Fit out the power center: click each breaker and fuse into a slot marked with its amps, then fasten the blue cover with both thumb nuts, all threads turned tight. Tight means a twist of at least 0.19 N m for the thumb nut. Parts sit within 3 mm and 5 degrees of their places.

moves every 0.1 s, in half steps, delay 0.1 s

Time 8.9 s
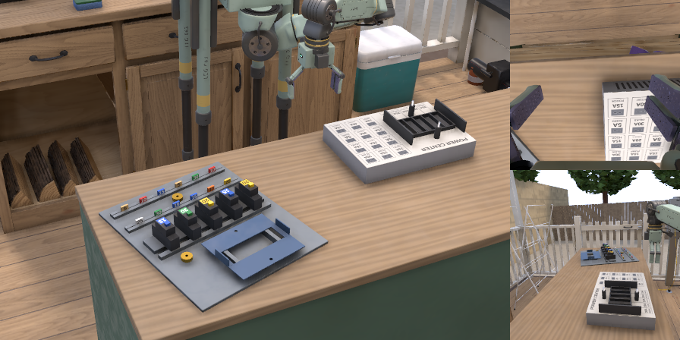C534 R547754715500600500594500535120e595719787

hold
B502498500
B507493501
B515485503
B522477505
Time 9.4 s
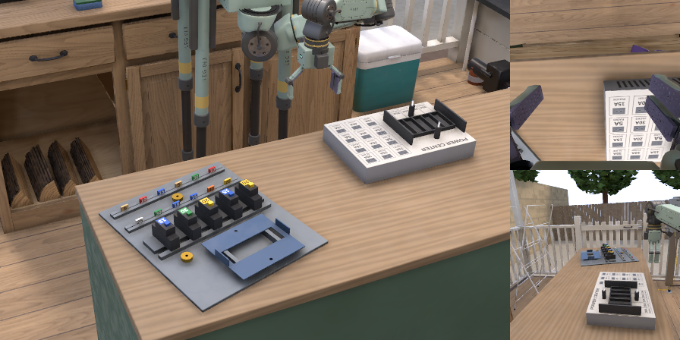C534 R546754713500600500594500535120e594719785

B528471506
B533466507
B537463508
B540460508
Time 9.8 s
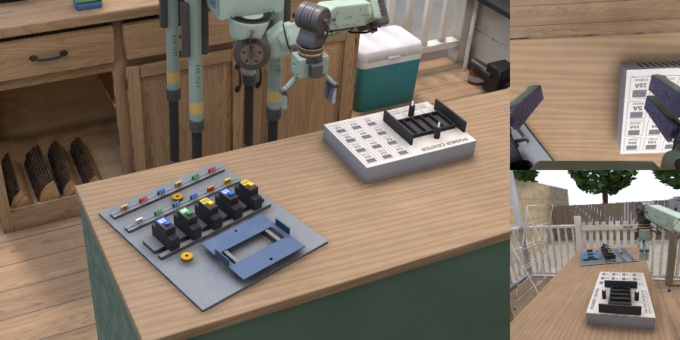C534 R541754698500600500593500537120e589719773

B541459508
B539460508
B538461508
B534465507
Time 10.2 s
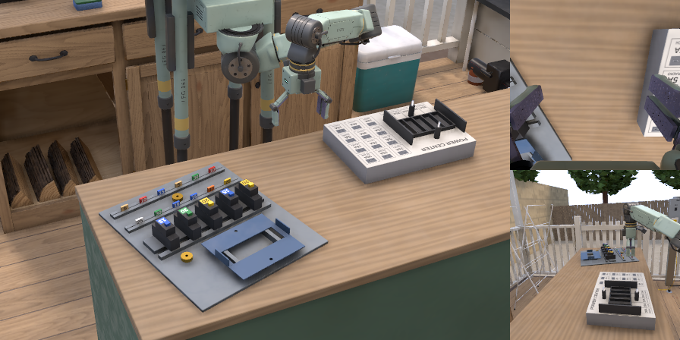C534 R535754678500600500592500539120e581719754

B529471506
B522478505
B515484504
B509491502
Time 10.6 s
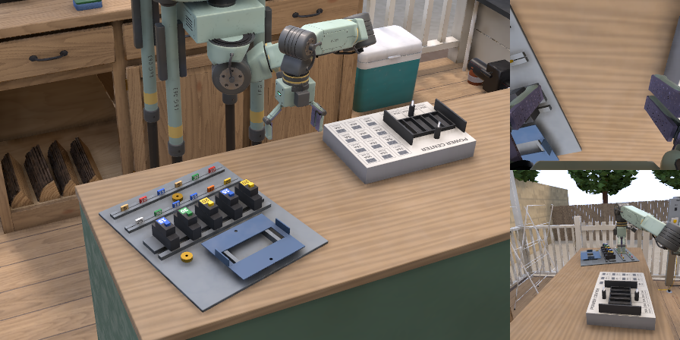C534 R531754664500600500591500541120e575719739

hold
hold
hold
hold
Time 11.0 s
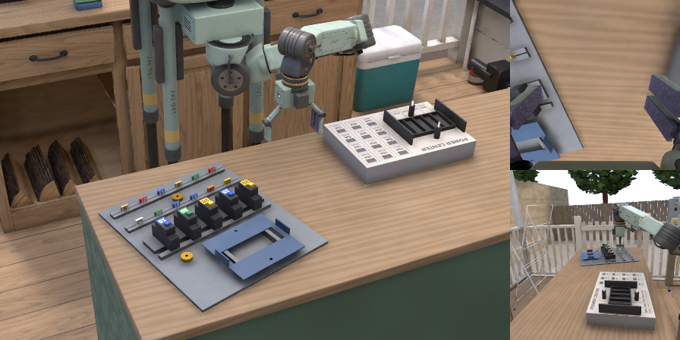C534 R530754662500600500591500541120e574719736

hold
hold
R487500488500490500500
R475500474500478500460
R463500463500470500460
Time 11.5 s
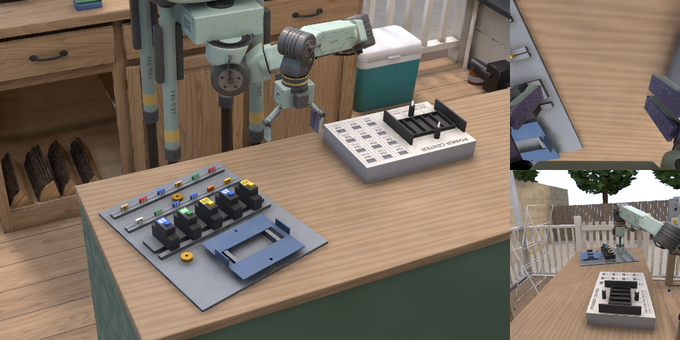C534 R529754661500600500590500543120e574718736

R459500459500466500460
R453500457500464500460
R454500455499462501460e481480447
R456500456499462501460e485496443
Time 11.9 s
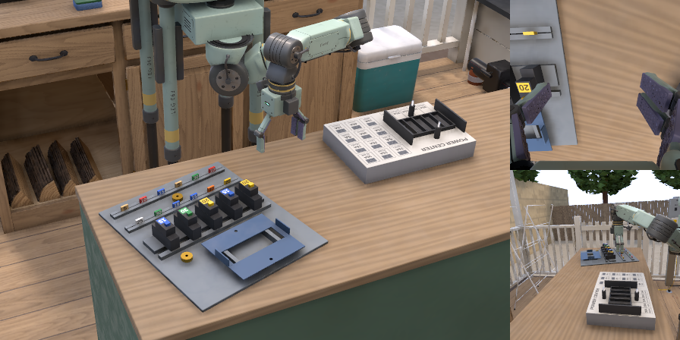C534 R521754653500600501577499563101e570711726

R456500456499462501465e482496440
R454500455499462499500e482502437
R456500456499464499500e479502437
R456500456500464500500e476502440
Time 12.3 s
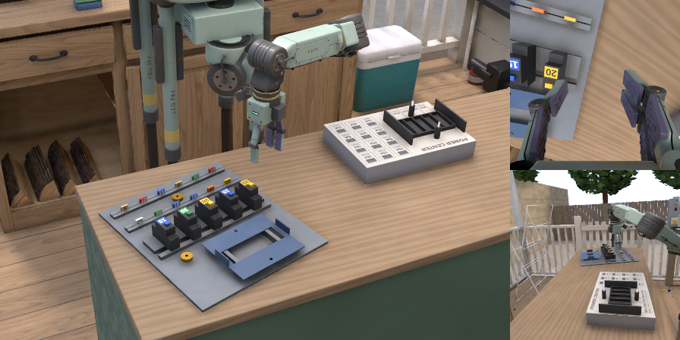C534 R512754643500600500557500582064e566710713

R456500456499462501500e476508440
R456500456499462501500e474504443
R454500455499462501500e468494449
R454500455499464499500e467502445
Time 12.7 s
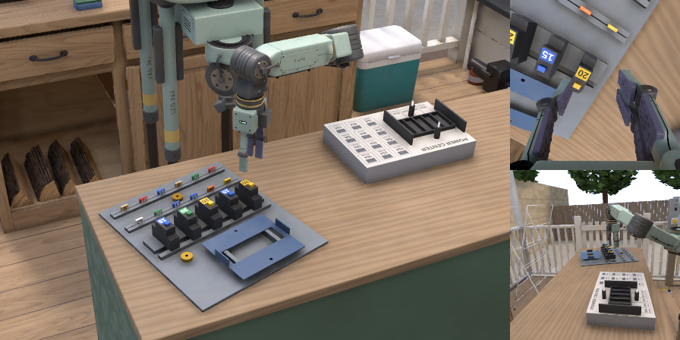C534 R503754634500600500533500594057e561711700

R454500455499464499500e467508445
R456502456500462500500e464500450
R454500455499462501500e461492456
R456500456497464500500e463508452
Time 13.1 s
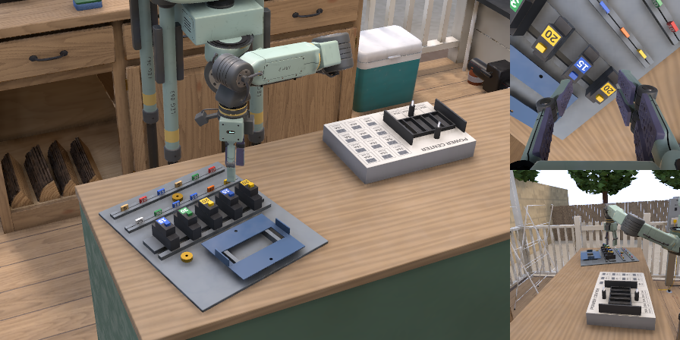C534 R493754624500600501506499600057e553711689

R456500456497464500500e461514451
R456504456500462500500
R456502456500464500500
R456502456499464501500
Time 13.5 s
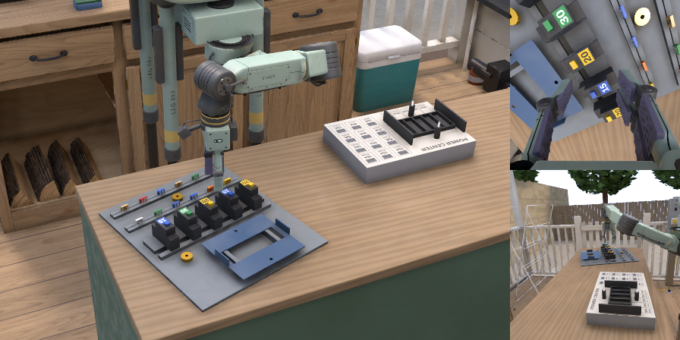C534 R484754615500600500479500598057e545712679

R454504455497462500500
R454508455499462499500
R454510458500464500500
R460516461499466501500
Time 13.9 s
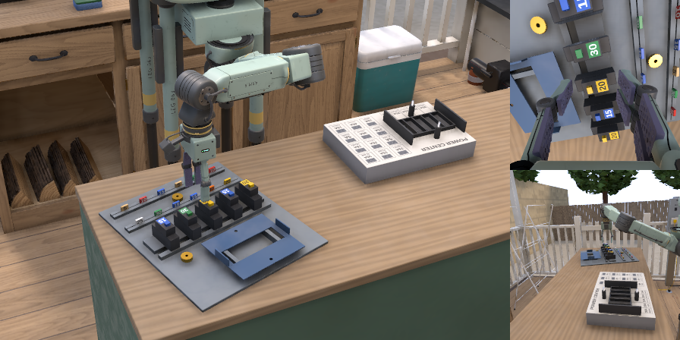C534 R475755606500600500453500588057e534711671

R466524466497472500500
R479526478497482500500
R491526492
R500514500
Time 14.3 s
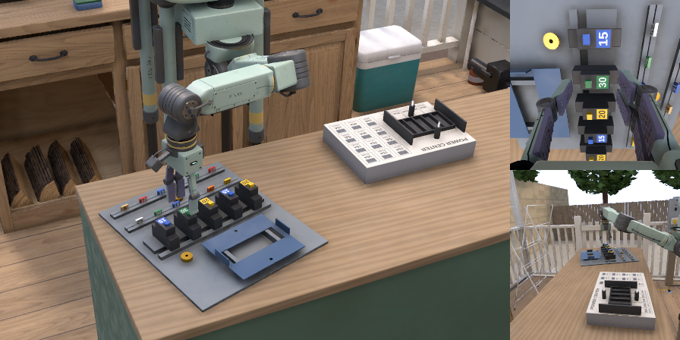C534 R468760599500600500436500577057e526712666

hold
R500500500
hold
R500502500
R501510501
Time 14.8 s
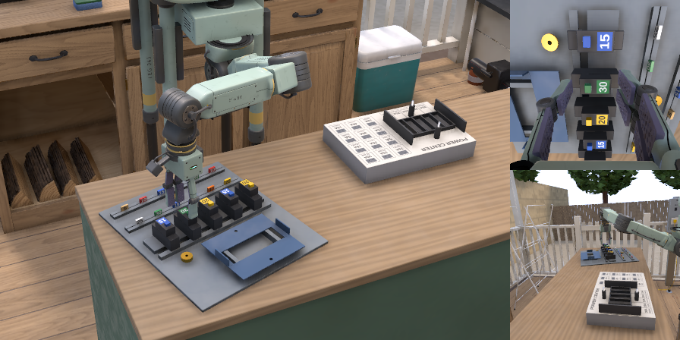C534 R468762599500600499436501577057e527713666

R501522501503502500500
R501526501
R499524501
R499518501
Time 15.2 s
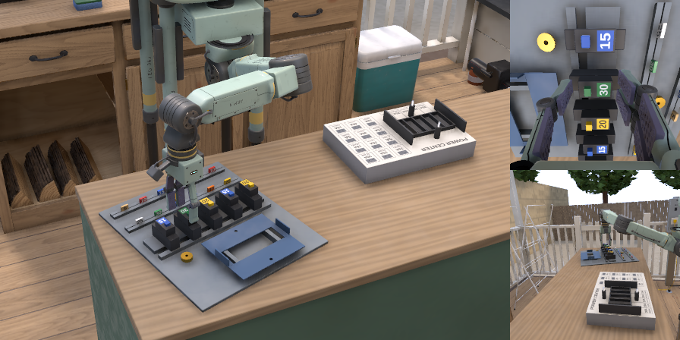C534 R468765599500600501437500578057e528715665

R500510500
hold
hold
R500500500500500500460
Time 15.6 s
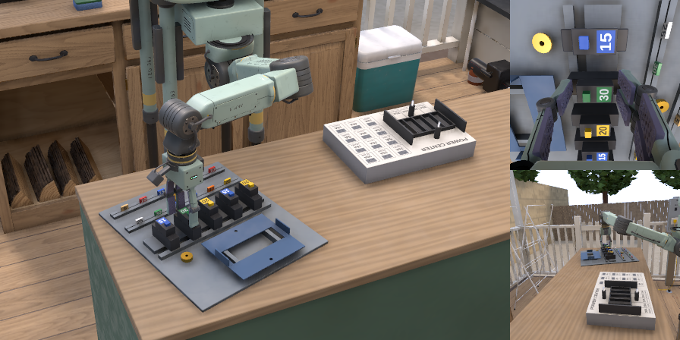C534 R468768599500600501437500578057e528716665

R500500500500500500460
R500500500500500500460
R500500500500500500460
R500500500500500500490
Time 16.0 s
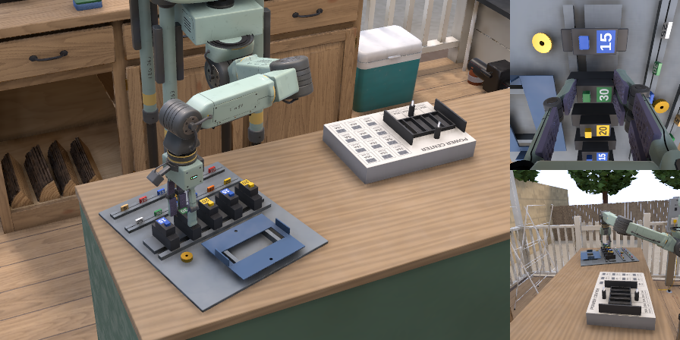C534 R468768599500600501437500578045e528716665

R500500500500500500490
R500500500500500500490
hold
hold
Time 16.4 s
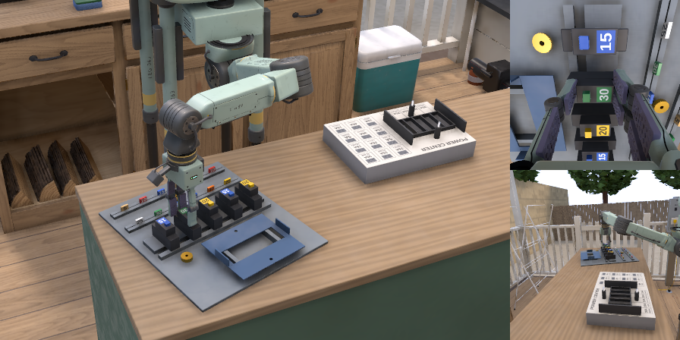C534 R468768599500600501437500578044e528716665

hold
R500482500
R501460501
R507434507
R519418512
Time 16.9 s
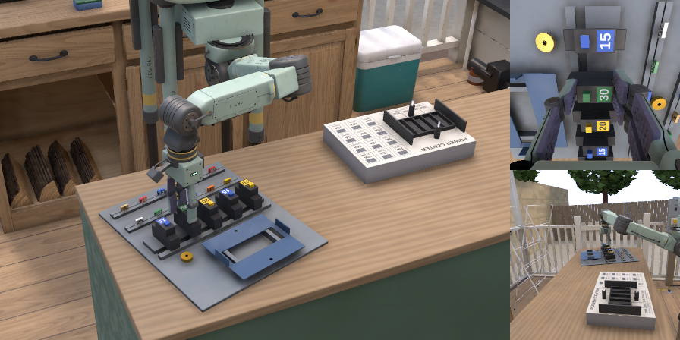C534 R468764599500600501437500578044e528714665

R538412524499502499500
R558420537e541484532
R576442551500504500500e565498541
R589468554
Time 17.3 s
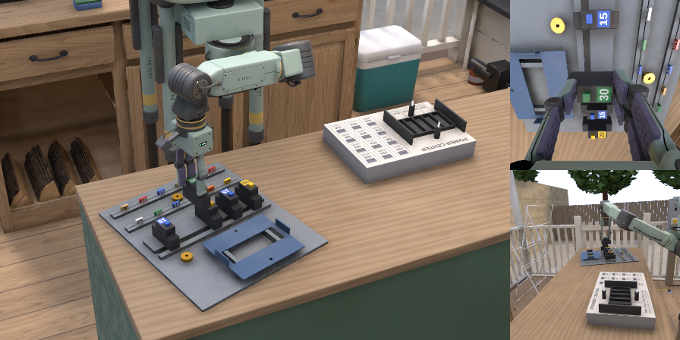C534 R475747604501600499438501578044e531708671

R594488560501504499500
R595496563501504499500
R595500563501504499500
R596502561501504499500
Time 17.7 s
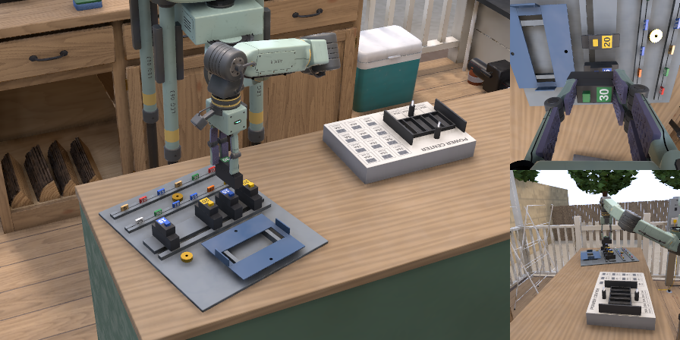C534 R493743616501600499440501580044e547708684

R597502563501506499500
R595500563
R597500563501504501500e552508589
R597500563500504500500
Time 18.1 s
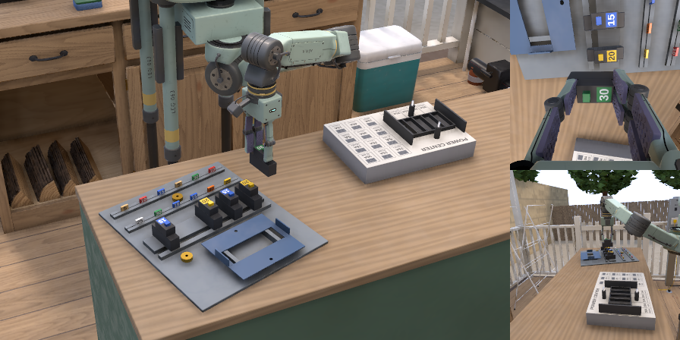C534 R513743629501600499443502582044e561711701

R596500561501504499500
R593500561501504499500
R594502560501504499500
R594502560501504499500e520512587
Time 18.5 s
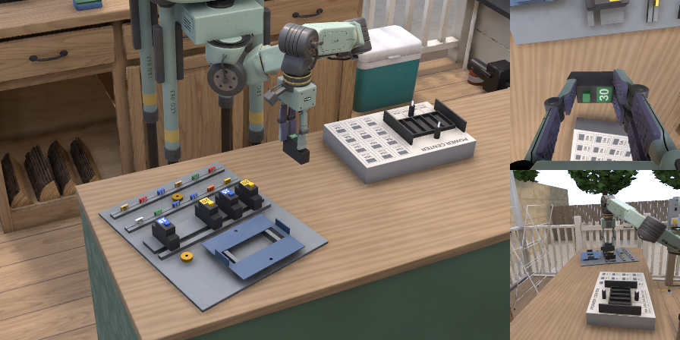C534 R533743643501600498445502584044e570714719

R595500563501504499500e510494596
R595498563500506500500e502488595
R593498561e503502582
R596500561500504500500e498502579
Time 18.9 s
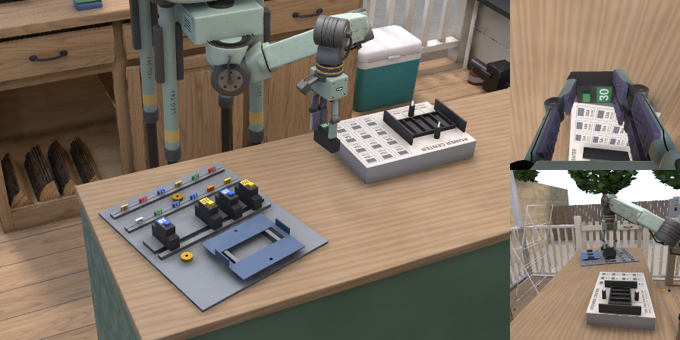C534 R552743656501600498448502585044e572715738

R596500561500504497500e490496575
R596498561500504497500e491500568
R595498563500504497500e488498563
R593500561500504500500e484492556
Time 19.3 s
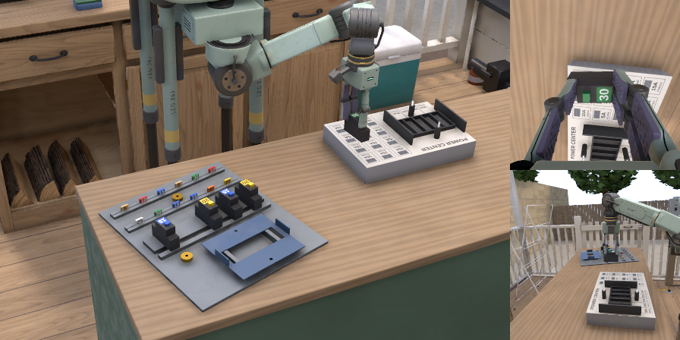C534 R572743669502600498451503587044e571715754

R594500560500504500500e486498547
R594498560500504497500
R595500563500504497500
R595500563501504499500e491500527
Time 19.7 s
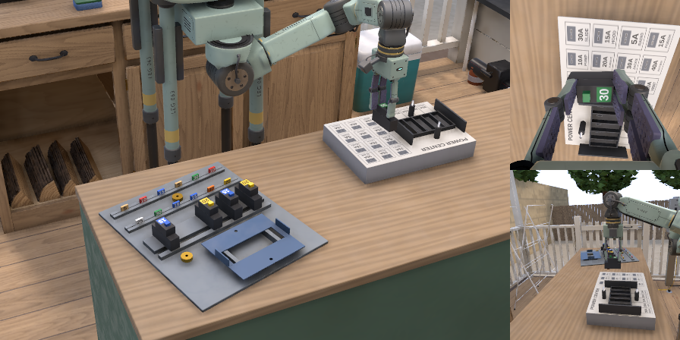C534 R591743682501600497453503588044e569716764

R594500560501504499500e485488525
R593498559500504497500e491490513
R594500560499504499500e499504507
R592502560499504499500
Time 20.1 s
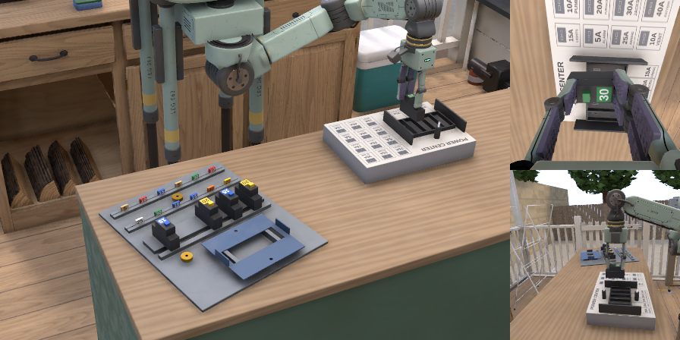C534 R611743696502600497456503590044e567715769

R589512557500504497500
R581520551501504499500
R561534537501504499500
R541542524
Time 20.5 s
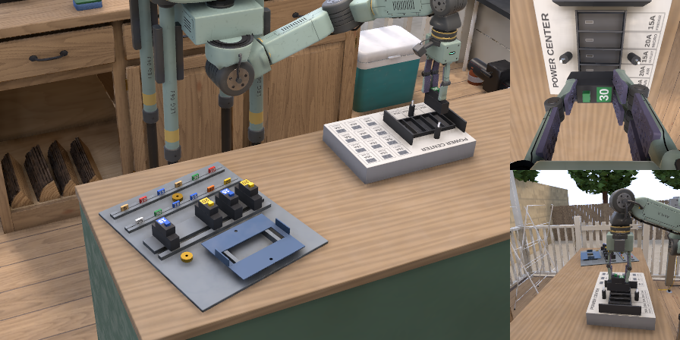C534 R629745708502600497459504591044e568718768

R520540511
R506530503
hold
R499504499
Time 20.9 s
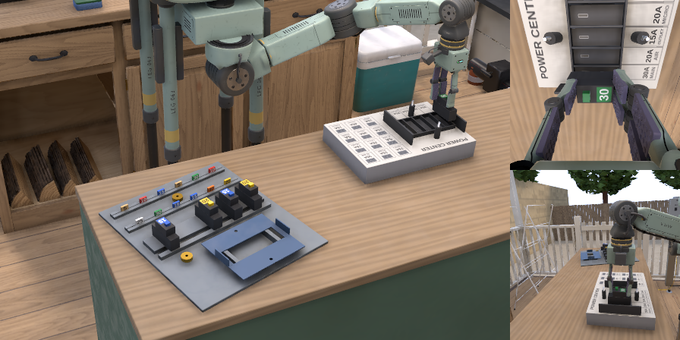C534 R635753712502600497460504592044e569722769

hold
hold
R499500499
R497502500
R497506500
